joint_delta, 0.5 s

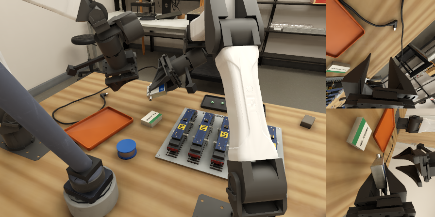R joints 29 44 71 64 28 -16, 351 24 76, -42 77 -48, -46 27 85, 19. L joints 44 -3 118 45 113 -21, 327 157 92, 49 6 -87, 75 47 46, 50. Camera -186 -238 393, 77 33 -54, 39 -92 -1

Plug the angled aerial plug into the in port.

R500500500500500500490 L444506503517516765472
